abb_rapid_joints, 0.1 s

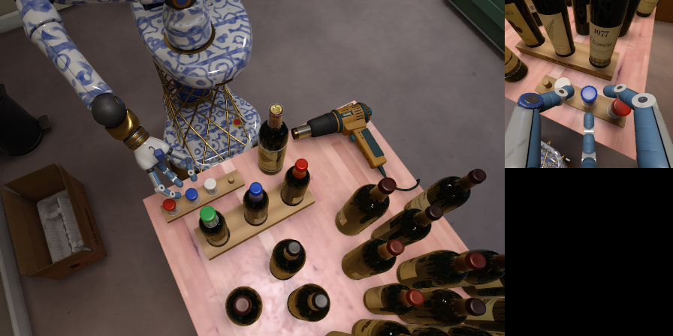R joints 101 72 73 120 121 -19 -87, 507 -199 95, 69 32 -64, 6 -92 -39, 51, tips 0 -34 147, 29 16 147, -29 17 146. Torso joints 477. Base. Camera 864 -159 921, -36 16 -92, 43 90 -1
MoveAbsJ [100.6,72.1,73.1,120.3,120.6,-18.6,-87.1], vmax, fine, tool0;
g_MoveTo 51.0;
Set_thumb [0.0,-33.6,146.5];
Set_index [29.1,16.5,146.6];
Set_middle [-29.0,16.7,146.5];
Set_torso [476.5];
Set_base [0.0,0.0,0.0];

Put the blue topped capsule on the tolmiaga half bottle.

MoveAbsJ [99.2,72.3,71.2,120.0,119.5,-16.9,-86.4], vmax, fine, tool0;
g_MoveTo 50.6;
Set_thumb [0.0,-34.1,146.5];
Set_index [29.1,16.6,146.6];
Set_middle [-28.8,16.5,145.9];
